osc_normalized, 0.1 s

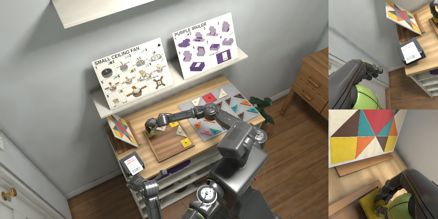R 651 35 873, 1 0 -100, 98 18 1, 6, tips 15 36 125, 24 56 126, 7 58 125, -10 42 58, -22 41 53. L 310 400 1123, -1 -1 -100, -100 0 1, 96, tips 15 12 123, 21 -106 124, 4 -106 125, -13 -107 122, -28 -104 102. Base. Camera -173 638 2400, 46 -41 -79, -72 -70 -5

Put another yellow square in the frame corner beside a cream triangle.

[0.005, 0.002, -0.016, 0.000, 0.000, 0.000, 1.00, 0.000, 0.000, 0.000, 0.000, 0.000, 0.000, 0.000, 0.000, 0.000, 0.000, 0.000, 0.000, 0.000, 0.000, 0.000, 0.000, 0.000, 0.000, 0.000, 0.000, 0.000, -1.00, 0.000, 0.000, 0.000, 0.000, 0.000, 0.000, 0.000, 0.000, 0.000, 0.000, 0.000, 0.000, 0.000, 0.000, 0.000, 0.000, 0.000, 0.000]
